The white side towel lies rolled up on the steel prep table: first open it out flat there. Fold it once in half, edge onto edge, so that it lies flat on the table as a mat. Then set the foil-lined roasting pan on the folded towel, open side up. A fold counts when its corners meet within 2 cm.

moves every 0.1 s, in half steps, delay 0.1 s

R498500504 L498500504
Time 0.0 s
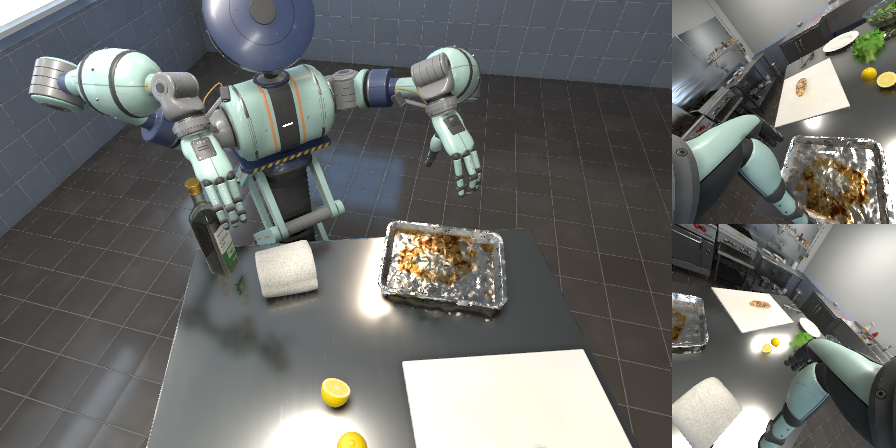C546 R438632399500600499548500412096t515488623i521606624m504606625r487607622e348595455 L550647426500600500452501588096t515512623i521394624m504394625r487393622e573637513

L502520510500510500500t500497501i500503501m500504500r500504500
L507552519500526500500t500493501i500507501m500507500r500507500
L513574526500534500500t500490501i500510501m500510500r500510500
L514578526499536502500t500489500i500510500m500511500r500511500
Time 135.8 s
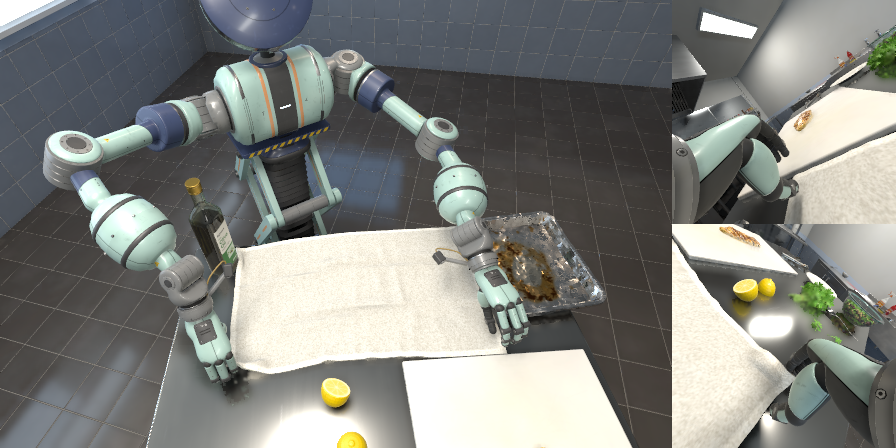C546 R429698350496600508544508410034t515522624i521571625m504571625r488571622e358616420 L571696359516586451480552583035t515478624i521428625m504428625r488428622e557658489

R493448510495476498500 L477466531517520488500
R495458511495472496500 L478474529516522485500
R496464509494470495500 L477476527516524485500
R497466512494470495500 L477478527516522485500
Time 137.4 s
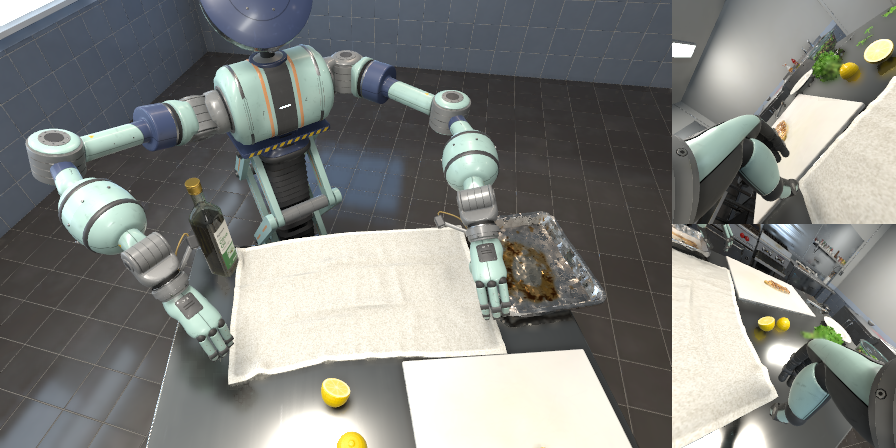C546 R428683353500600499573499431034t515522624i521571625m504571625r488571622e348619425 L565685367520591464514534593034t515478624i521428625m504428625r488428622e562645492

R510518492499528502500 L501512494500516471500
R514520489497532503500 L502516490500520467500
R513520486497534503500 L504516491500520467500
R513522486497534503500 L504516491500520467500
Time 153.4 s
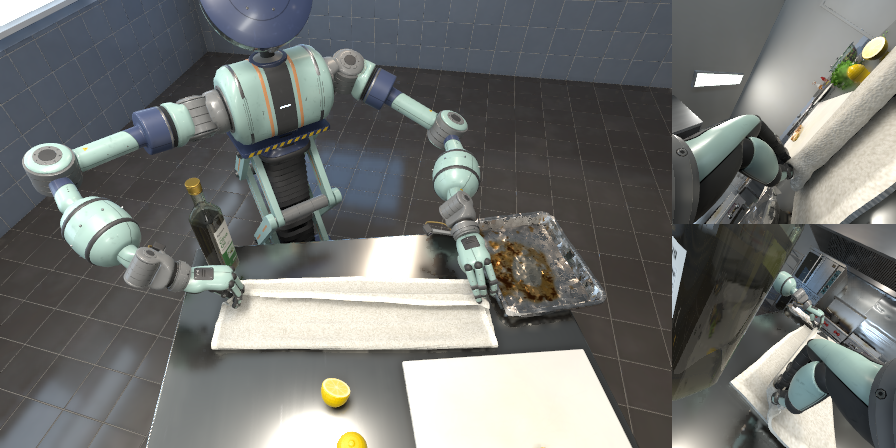C546 R427699389521598504596479520000t519537625i522552626m505547626r487547622e335633433 L568698382526573437511562577000t515459624i521445626m506458623r487453621e570674515

R496474489501498503500 L500478485503500497500
R496450476501496503500 L502456468507500494500
R498440471500496500500 L502444461510498493500
R498440471500496500500 L500446462510498492500
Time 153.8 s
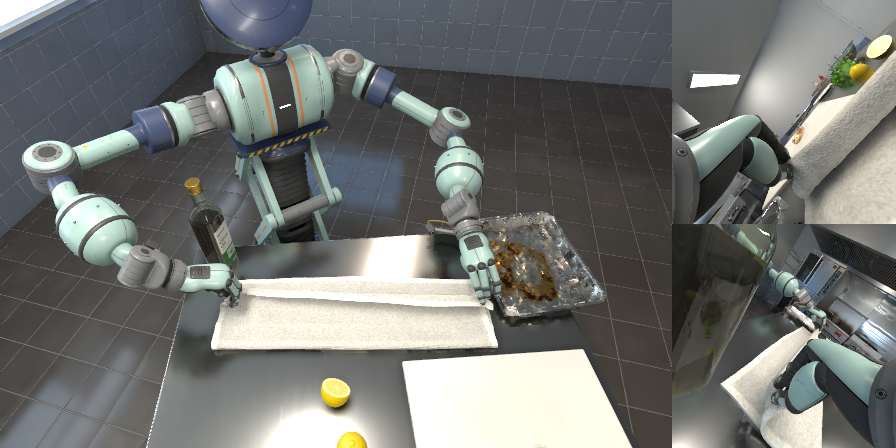C546 R427690385520598505595479522000t519537625i522552626m505547626r487547622e337630431 L568691376528575440512559580000t515459624i521445626m506458623r487453621e570666509

R500440471 L500446462510500492500e479424431
R500442471499498502500 L500446462510500493500
R499444469501496503500 L501446463510500493500
R499444464501494503500 L499450464510500493500
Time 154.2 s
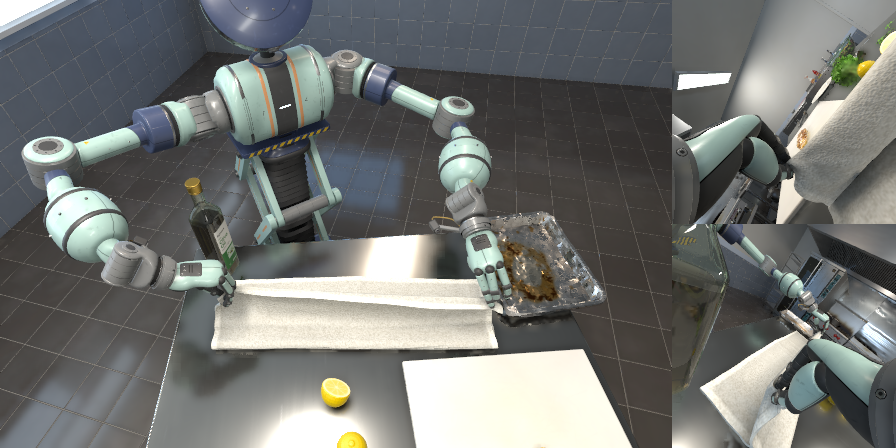C546 R428678377519598505595480524000t519537625i522552626m505547626r487547622e342625428 L568680368531578446516552584000t515460624i521445626m506458623r487453621e567651498

R500446462499496502500 L499448464508502493500
R500448462499496502500 L497450463508502493500
R500448462499496502500 L498448466506500492500
R501456470499496502500 L497452472506500492500
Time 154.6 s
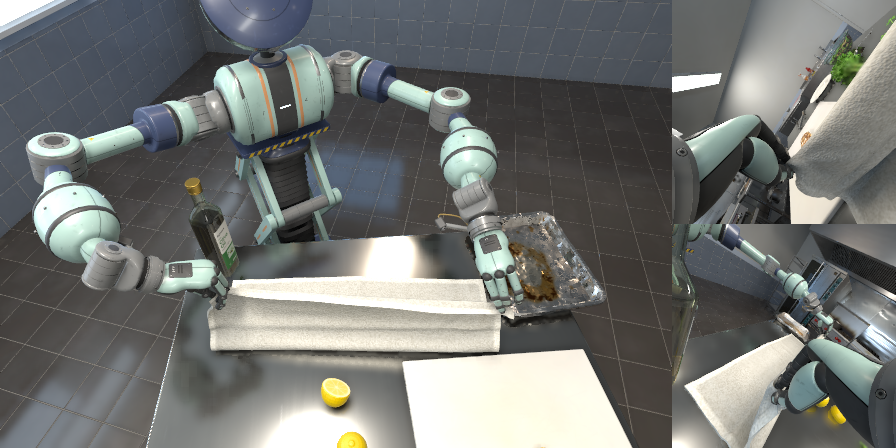C546 R429667368519598506594480528000t519537625i522552626m505547626r487547622e349619424 L568669358535579450519547586000t515460624i521445626m506458623r487453621e559640488

R500490500498492504500 L497488501501500498500
R499526530498488504500 L498526534497500503500
R500542548501488503500 L501548551495498506500e525538522
R499542550501488503500 L503546552492498507500
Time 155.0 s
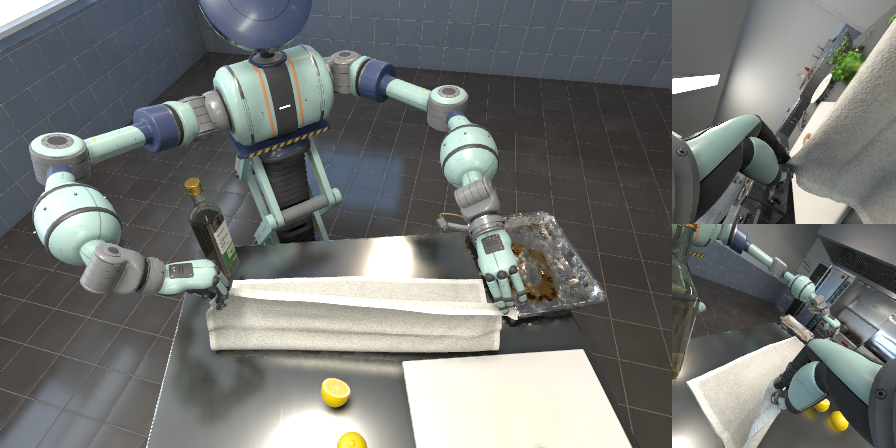C546 R429669370517598506592482534000t519537625i522553626m505547626r487547622e351619423 L569671360535579449519547586000t515460624i521445626m506458623r487453621e559639489

R496544547499488502500 L500546548493498506500
R495544544499490502500 L500548544495498506500
R496540542499492502500 L501542540495498506500
R497536540 L502538538496498505500
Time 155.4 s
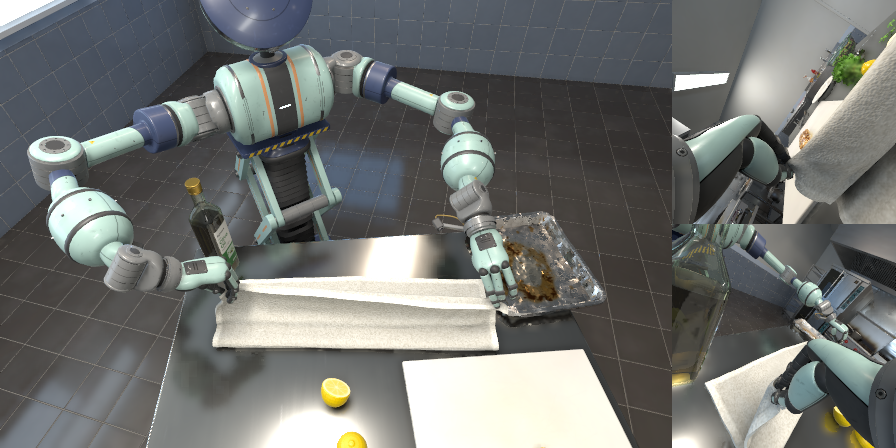C546 R430680381516598507589483542000t520537625i522553626m505547626r487547622e346623425 L569681369531577445515554583000t515460624i521445626m506458623r487453621e568652500

R497534536501498503500 L503536537497500503500
R496534533501498503500 L502534534497500503500
R496532533500496500500 L501534531496500505500
R496532533 L503534532494500504500
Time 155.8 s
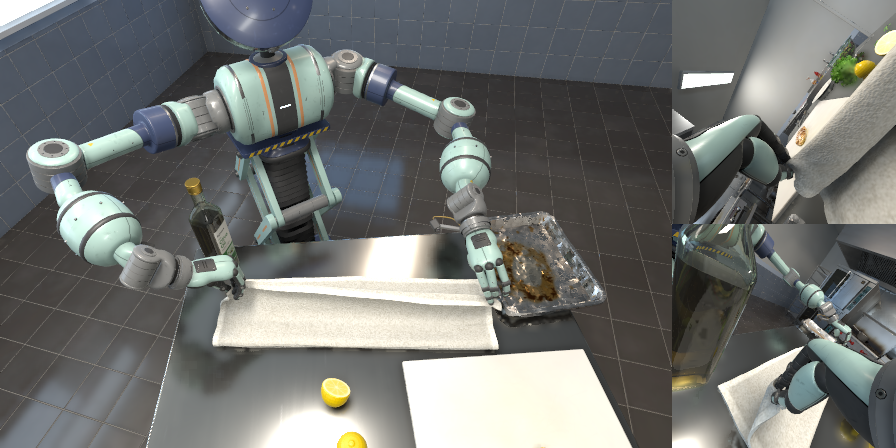C546 R430688388515598508588483544000t520537625i522553626m505547626r487547622e344626426 L570688375529576442514557581000t515459624i521445626m506458623r487453621e570660507

R493532534501498503500 L502532534494500504500
R493532534501498503500 L502532534497498503500
R496532533500496500500 L503532532497498503500
R497530531 L502530529496500505500
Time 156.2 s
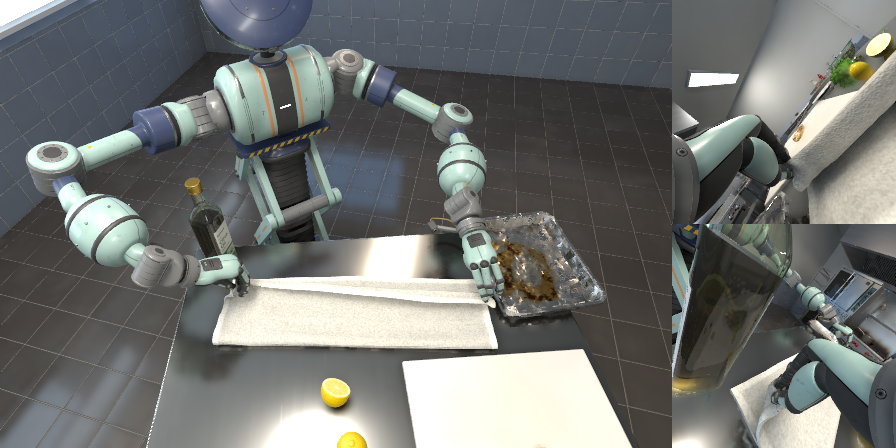C546 R430695394515598508587483546000t520537625i522553626m505547626r487547622e341629427 L570695382527575439512560579000t515459624i521445626m506458623r487453621e571669514

R495518522 L502520521
hold
hold
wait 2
R503500508 L503500503
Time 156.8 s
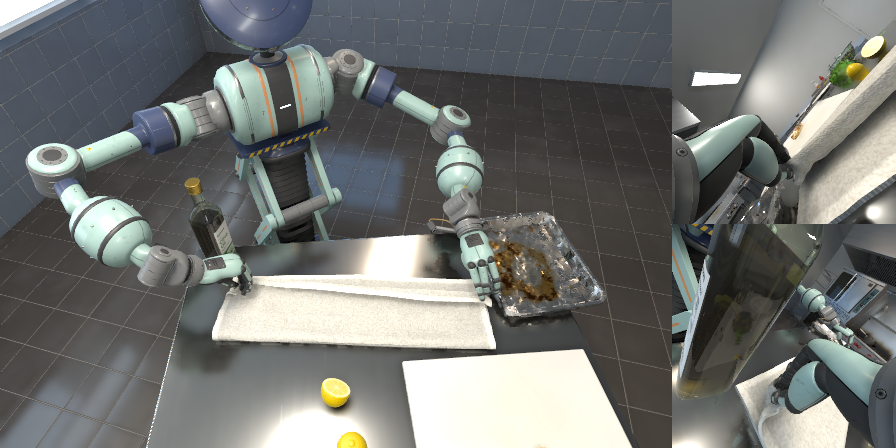C546 R430697396515598508587482546000t520537625i522553626m505547626r487547622e341630428 L570697384525574438511561578000t515459624i521445626m506458623r487453621e571671516

R508500510 L505500504
R510498511 L506500507
R510498511 L505500509
hold
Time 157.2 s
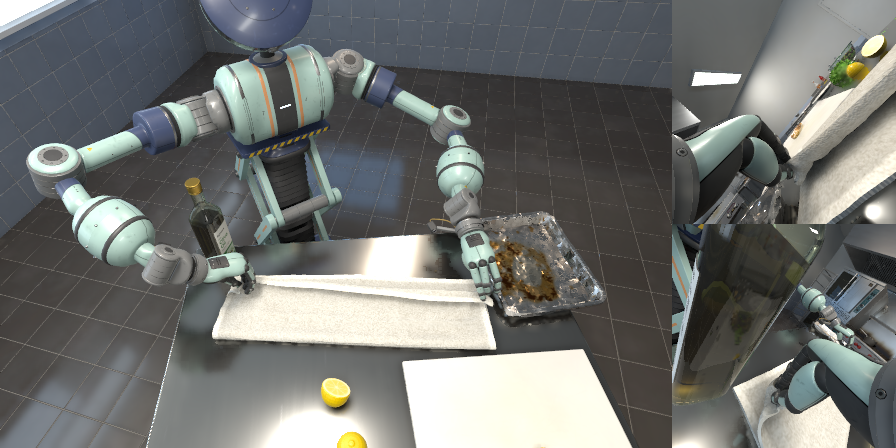C546 R432698398515598508587483546000t520537625i522553626m505547626r487547622e342629427 L571697384525574438511561578000t515459624i521445626m506458623r487453621e572671517

R500498504
hold
hold
R498498504t500534483 L498498505
R502498505t499525489i498484493m500497496r500505501 L498496505t503478490i499513494m499498500r499495501
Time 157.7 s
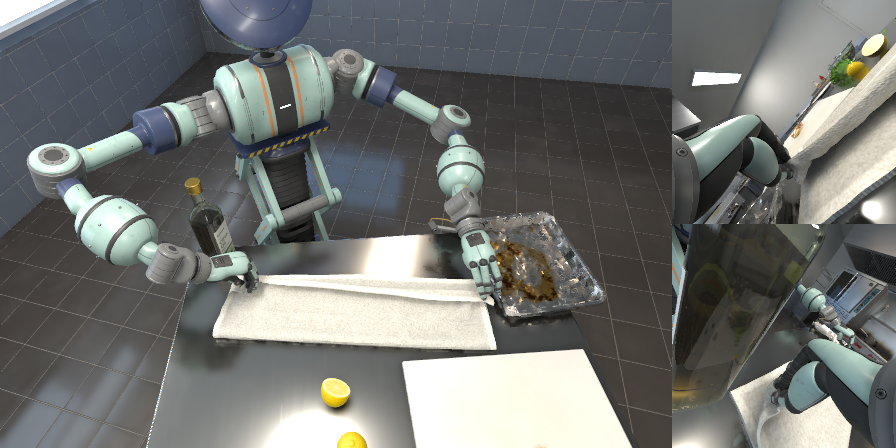C546 R433698398515599508587483546000t520537625i522553626m505547626r487547622e342629427 L571698384526574438511561578000t515459624i521445626m506458623r487453621e572671517

R503496508t496506497i499500498m499510499r500514501 L498494505t501498497i500498498m499486502r499485501
R501496507t495492499i498513500m499515500r499517500 Lt500513500i500489499m499479503r499482501
R502498505t493489500i495514499m499519501r500512499 L498496504t500517501i500488500m499476504r500487500
R502494505t495487501i497513498m500515501r500508499 L496492505t500519501i500490500m499481502r501491499
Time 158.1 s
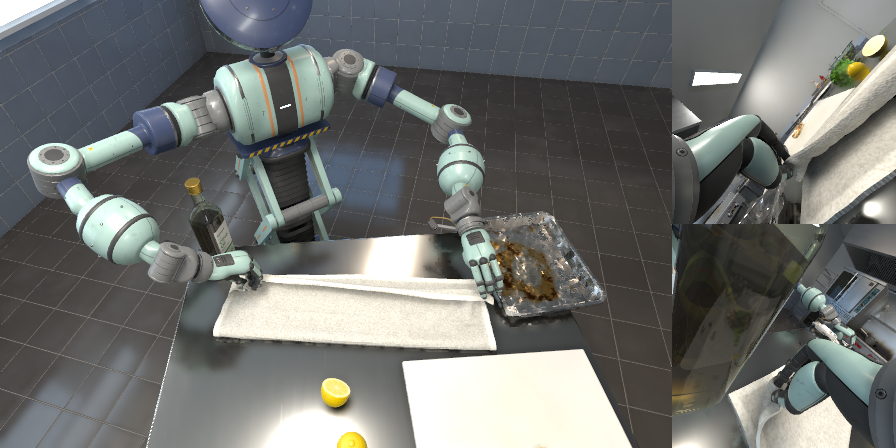C546 R434698399515599508587483546008t517535623i522560626m504558625r487561622e343628426 L571697385526575438511561578008t515464623i521437625m505445624r486438622e572671518

R502470501t498494501i499506499m500507501 L492476512502502501500t500508501i500495500m499485501
R500444491t500499500i500501500m500501500 L492458518505504502500t500501500m499490500r501497500e513448491
R498436481500504500500i501498501 L490450522508506506500e517428488
R497440472500508500500m500499500 L484450521514510508500i500501500e513418482
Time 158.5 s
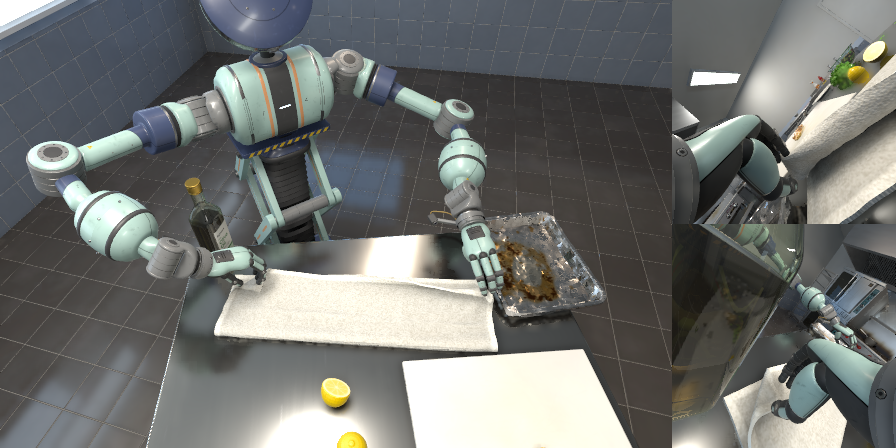C546 R435690397515599508587483546026t515527624i521568625m504567625r487566621e343626427 L570691387524576440512559580033t515476625i521428625m504427625r488432621e576661519

R497446463500510500500 L478454519518514508500i500502500m500499500e507408479
R496450456500512500500 L478454519521516507500m500502500e502396477
R498454457500514500500e530486483 L478458519521514507500i500502500m501505500e495396473
R498458462499514502500e535480481 L478460519520514509500i500502500m501506500e488418473
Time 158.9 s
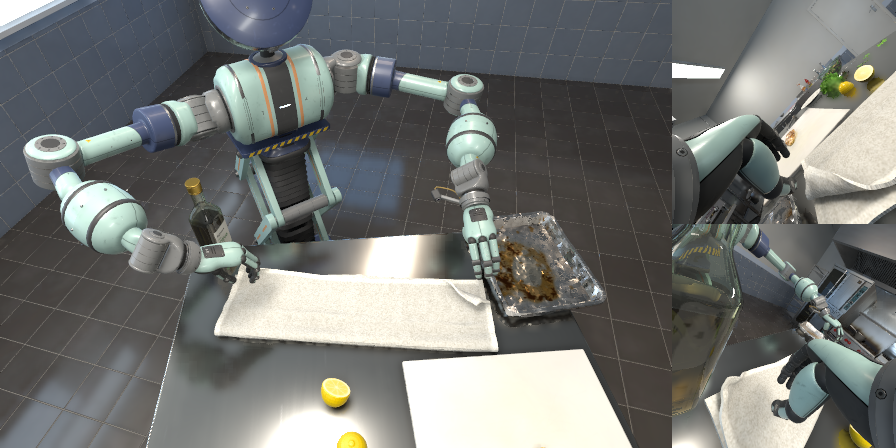C546 R435680389516598507590483540024t515527624i521566626m504567625r487566621e344623427 L566682390514584448517550585032t515475624i521430625m503426625r488432622e578646519

R496472474499508502500e535480481 L480470515515510507500
R498486490e530488483 Lm500502500
Re525496485
R498498504
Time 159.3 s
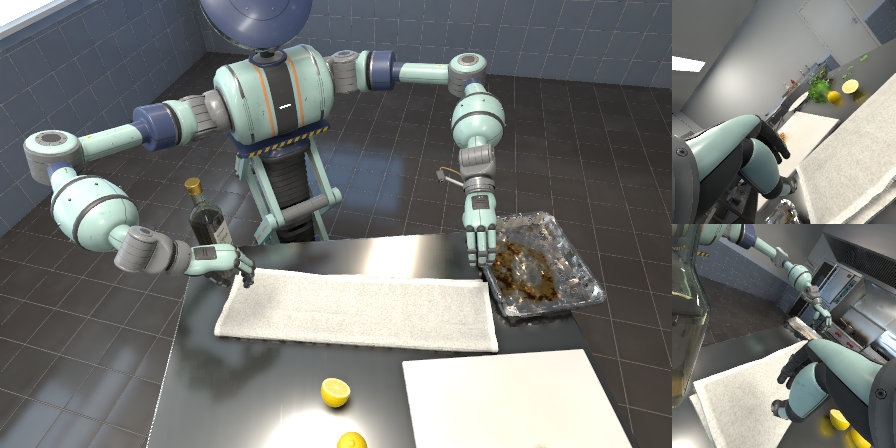C546 R435674383516599506593483534024t515527624i521566626m504567625r487566621e346620426 L563676393508589455521542588028t515475624i521432625m504432625r488432622e577634519

hold
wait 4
Rt501501500i500502500
Rt520509500i500514501m500508502r500503501
Rt543528490i502542495m500525505r499515503
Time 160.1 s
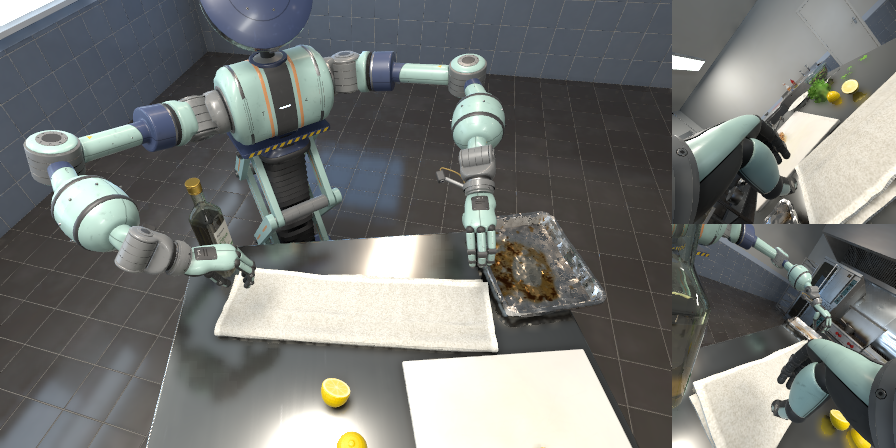C546 R435674383516599506593483534024t515527624i521567626m504567625r487566621e346620426 L563677393508589456521542588028t515475624i521432625m504432625r488432622e577634519

Rt549546474i504561483m500557497r497544499
Rt531557459i504554477m501569482r497559488
Rt498554458i503536477m501559472r497555479
Rt489533473
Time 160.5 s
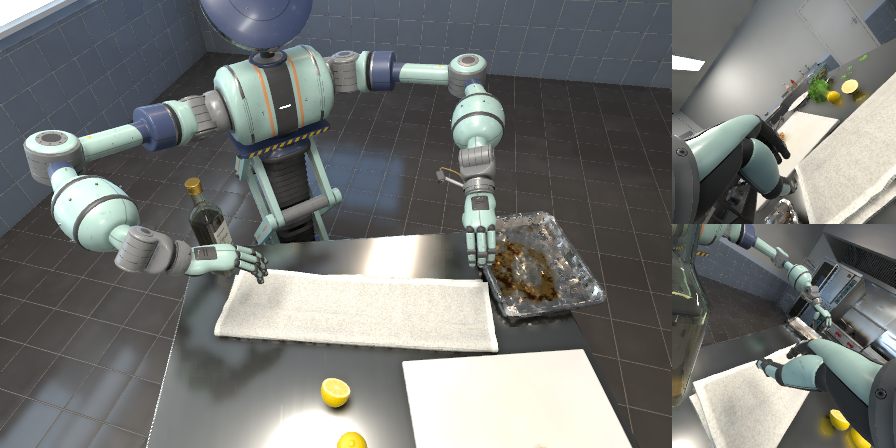C546 R435674383516599506593483534037t570579594i525631609m504632619r484618618e346620426 L563677393508589456521542588028t515475624i521432625m504432625r488432622e577634519

Rt497511489i501504497m500508493
Rt499499502i501494506m500485511
Rt496490512i502487512m500436522r502466516
Rt484485517i502480515m501398492r505415505
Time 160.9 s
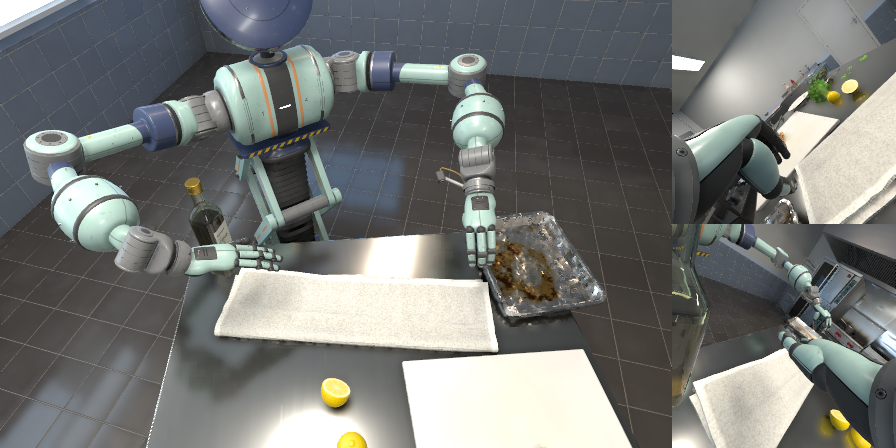C546 R435674383516599506593483534025t562599578i527637604m504641613r483638604e346620426 L563677393508589456521542588028t515475624i521432625m504432625r488432622e577634519

Rt474485512i502477514m501410449r507403463
Rt474490506r505437438
Rt482494502i501493503
Ri500496502
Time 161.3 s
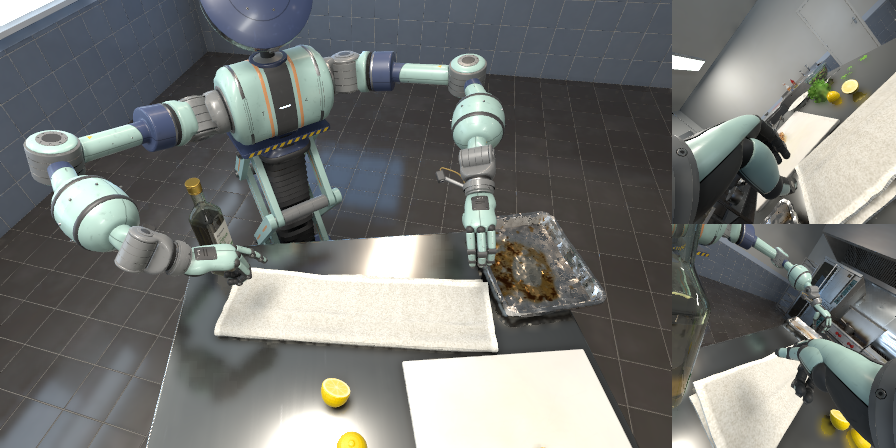C546 R435674383516599506593483534000t543587597i529614620m506540577r490537578e346620426 L563677393508589456521542588028t515475624i521432625m504432625r488432622e577634519

Rt502492498m500501494
R495502506499498502500m500501495 L493504506
R493514516498488510500t500498500 L492518507498500504500
R490524526496480518500t500498500 L494528508499500506500
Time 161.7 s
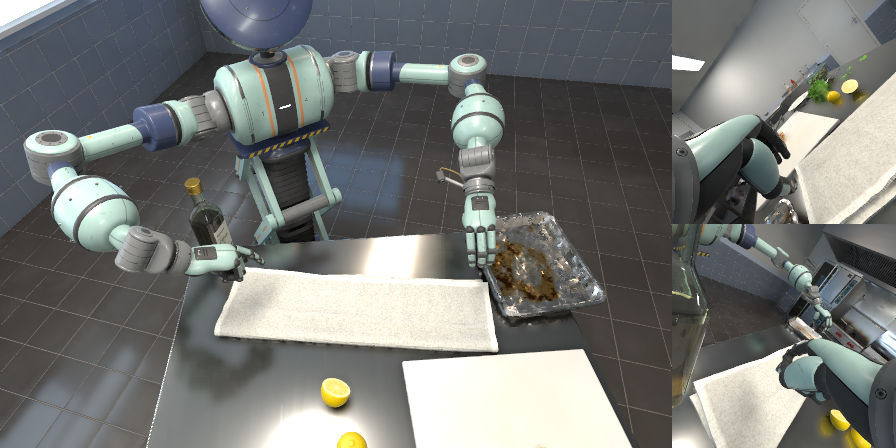C546 R434675384514599506592485536000t533580594i529610622m506540565r490538559e347620426 L563677393507589455521542588028t515475624i521432625m504432625r488432622e578635519

R491528529497476521500 L496532509499500506500
R491528529497476521500 L494534508499500508500
R489530530496476523500 L492534507499500508500
R487528529496476523500 L491532509499500506500
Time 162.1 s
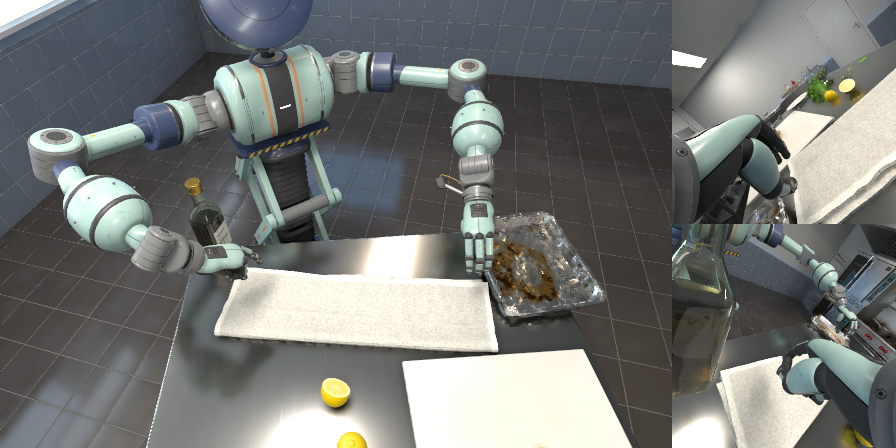C546 R432681389497600504586500552000t533578594i529610622m506540564r490538559e352617424 L563685394502589455518544588028t515475624i521432625m504432625r488432622e578640519

R489528530497476521500 L491532509499500506500
R490530531497476521500 L491532509499498508500
R490532531495476520500 L491532509499498508500
R492534532494476519500 L491532511499500506500
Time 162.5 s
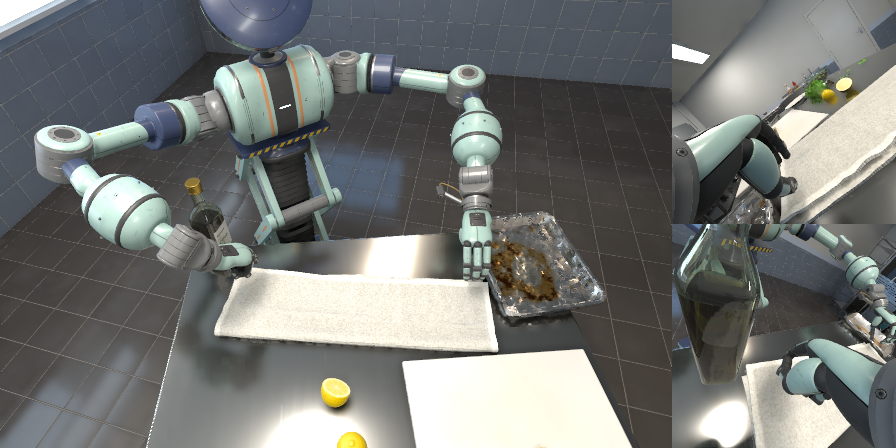C546 R430687394483598500575513565000t533578594i529610622m506540564r490538559e356614422 L563691394498589454516546588028t515475624i521432625m504432625r488432622e578643520

R495538531493478516500 L489532510499500506500e491514476
R497534530493482510500 L489526510499500506500
R498520519496490505500 L488514508
L488504508
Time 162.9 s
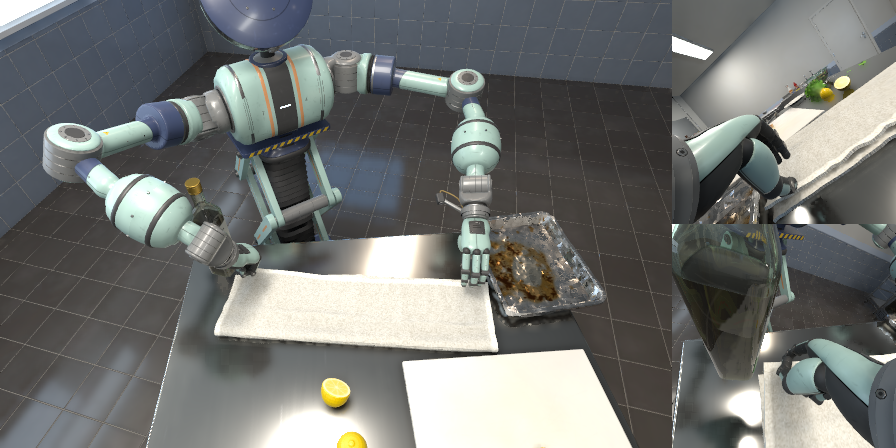C546 R428696400471595491560525576000t533578594i529610622m506540564r490538559e362612419 L563699395493588454513547587028t515475624i521432625m504432625r488432622e578646520

hold
hold
hold
hold
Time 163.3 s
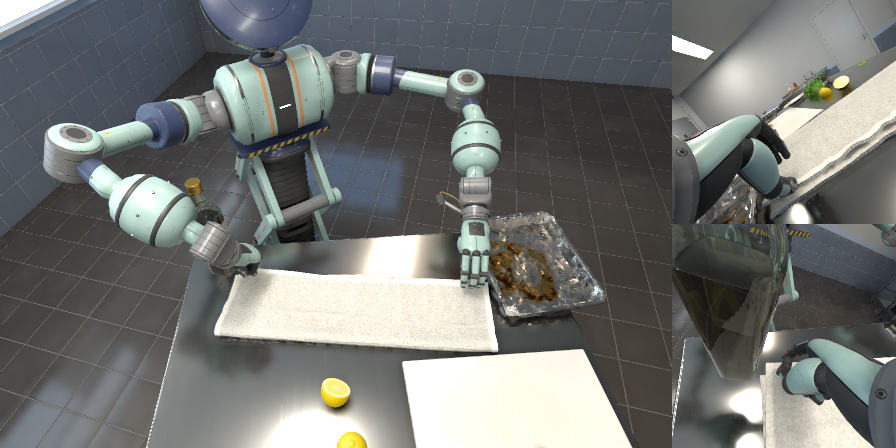C546 R428696400471595490560526576000t533578594i529610622m506540564r490538559e362612419 L563699395493588454513547587028t515475624i521432625m504432625r488432622e578646520

R497496501
R498496499 L489496506
hold
hold
R499504502 L489504510
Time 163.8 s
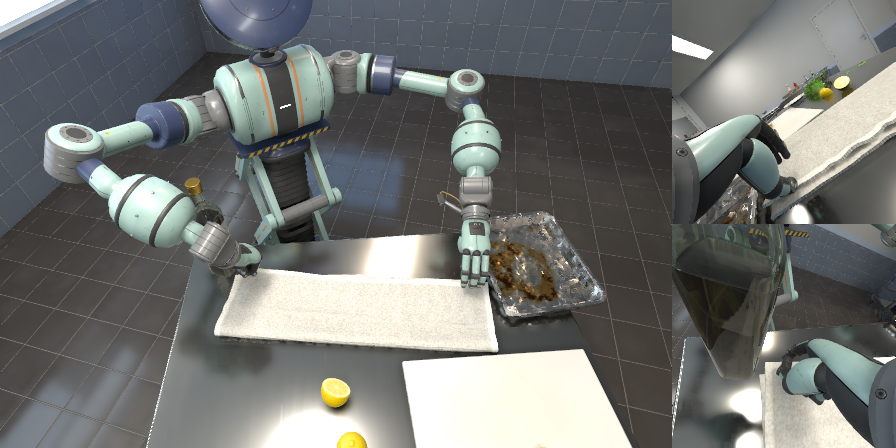C546 R428696400471595490560526576000t533578594i529610622m506540564r490538559e362612419 L563698395493588454513547587028t515475624i521432625m504432625r488432622e578646519

R499510502501500503500 L488508512500498500500
R499512502 L488508512
R499510502 L491508511498498499500
R497506501
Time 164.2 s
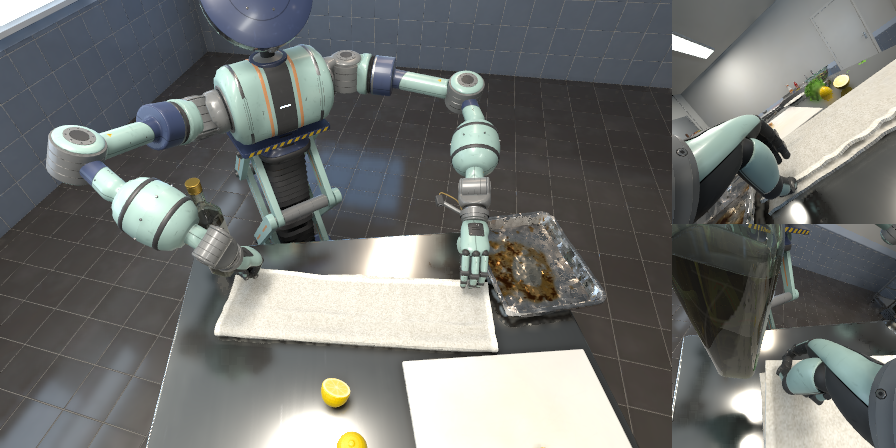C546 R429699400470595491560526576000t533578594i529610622m506540564r490538559e364613418 L563700396493588453513547587028t515475624i521432625m504432625r488432622e578648521

hold
hold
hold
R498500504
L489502506
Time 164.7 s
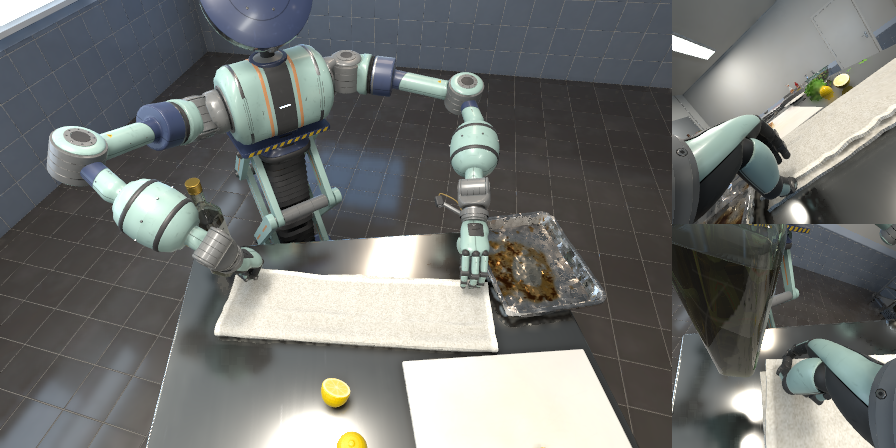C546 R429699399470595491560526576000t533578594i529610622m506540564r490538559e364614418 L563700396493588453512547587028t515475624i521432625m504432625r488432622e578649521

R497502503 L487504505
R497502503 L487504505
R497502503 L487504505
R497502503 L487504505
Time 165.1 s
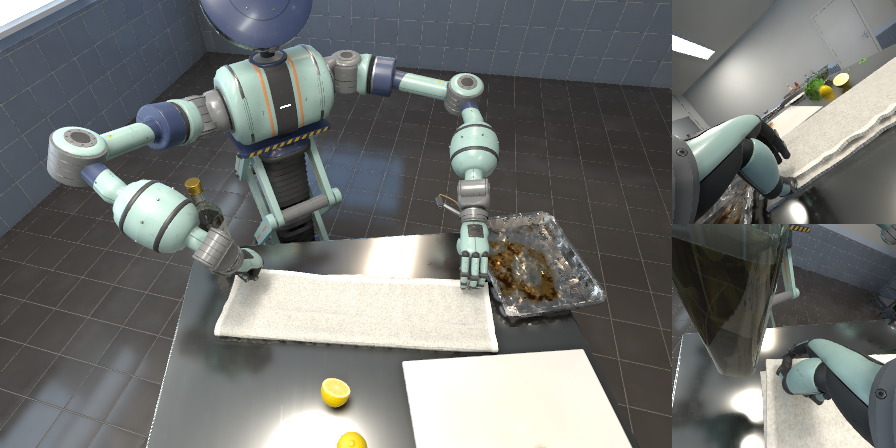C546 R428700399470595491560526576000t533578594i529610622m506540564r490538559e364614418 L563701396493588453512547587028t515475624i521432625m504432625r488432622e578649520

hold
L489500506
hold
hold
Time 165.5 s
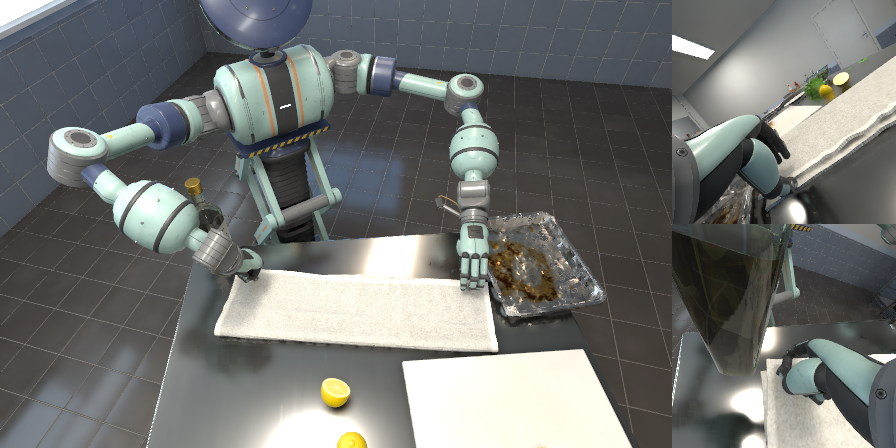C546 R428700399470595491560526576000t533578594i529610622m506540564r490538559e364614418 L563702395493588453512547587028t515475624i521432625m504432625r488432622e578649520

hold
R497500503 L486502507
R497506501 L487504505
R497508501 L488506503
R497504503 L488506503
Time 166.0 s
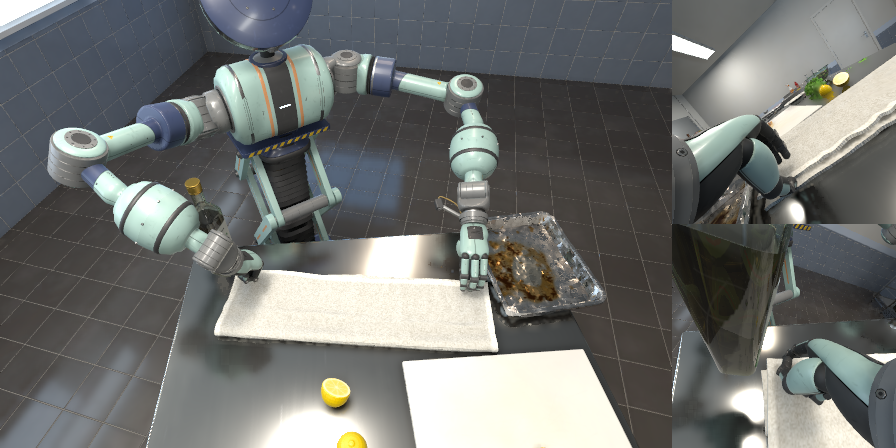C546 R428701399470595491560526576000t533578594i529610622m506540564r490538559e364614418 L563702395493588453512547587027t515474624i521432625m504432625r488432622e578650520

R497502503 L487506505
R497502503
hold
Lt500503501
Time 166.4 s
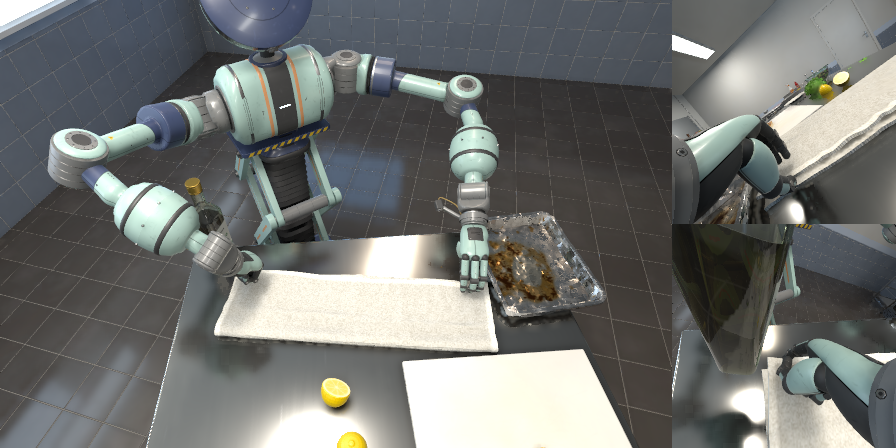C546 R428702399470595491560526576000t533578594i529610622m506540564r490538559e364615418 L563703395493588453512547587026t515473624i521432625m504432625r488432622e578650519

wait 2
R499502502 Lt500504501
hold
Ri499499499
R497500503 Lt500505500
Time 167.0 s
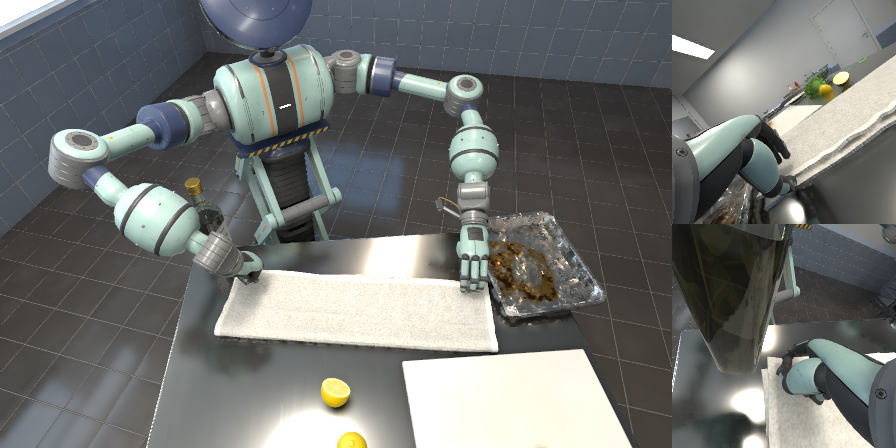C546 R428702399470595491560525576000t533578594i529610622m506540564r490538559e364615418 L563702395493588453512548587026t515473624i521432625m504432625r488432622e578650519

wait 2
Lt500505501
Ri500499501 Lt500505501
Lt500506501
L488506508
R497502501i500500501
L488506508
